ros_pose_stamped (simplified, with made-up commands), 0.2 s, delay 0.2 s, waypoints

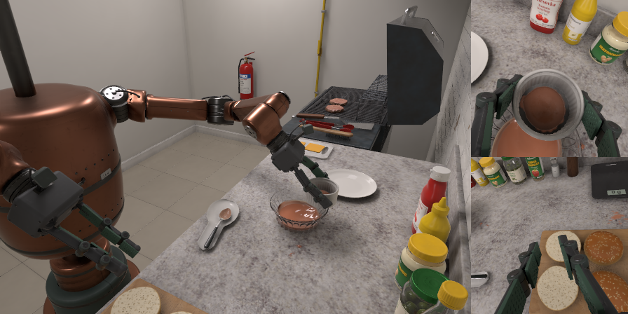R 589 -185 1117, 73 24 -64, 31 -95 0, 31. L 814 309 1031, 70 15 -70, 21 -98 0, 86. Camera 976 -408 1506, -48 75 -46, 85 52 -3
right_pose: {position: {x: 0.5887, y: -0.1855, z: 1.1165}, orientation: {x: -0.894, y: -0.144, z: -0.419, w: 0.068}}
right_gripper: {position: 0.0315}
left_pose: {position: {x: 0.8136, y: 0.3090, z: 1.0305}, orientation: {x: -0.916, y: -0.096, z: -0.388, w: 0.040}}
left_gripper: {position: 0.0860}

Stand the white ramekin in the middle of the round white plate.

right_pose: {position: {x: 0.5892, y: -0.1848, z: 1.1170}, orientation: {x: -0.894, y: -0.144, z: -0.419, w: 0.068}}
left_pose: {position: {x: 0.8246, y: 0.4445, z: 1.0305}, orientation: {x: -0.910, y: -0.140, z: -0.386, w: 0.059}}
left_gripper: {position: 0.0761}
